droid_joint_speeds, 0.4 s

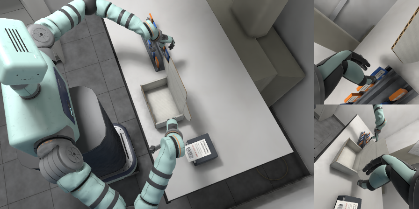R joints 29 56 -15 118 105 -89 -1, 427 -209 252, 15 0 -99, 35 94 5, 25, tips 13 21 104, 18 59 106, 4 59 105. L joints 58 55 -66 88 62 -63 74, 577 246 135, 0 0 -100, -100 0 0, 27, tips 12 -20 105, 18 -60 105, 3 -59 105. Torso joints 334. Base. Camera 279 -446 1217, 12 35 -93, 94 -34 -1

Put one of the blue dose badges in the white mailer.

[0.00, 0.00, 0.00, 0.00, 0.00, 0.00, 0.00, 0.68, 0.000, 0.000, 0.000, 0.000, 0.000, 0.000, 0.000, 0.000, 0.000, 0.00, -0.01, 0.00, -0.02, -0.01, 0.01, -0.01, 0.65, 0.000, 0.000, 0.000, 0.000, 0.000, 0.000, 0.000, 0.000, 0.000, 0.000, 0.000, 0.000, 0.000]
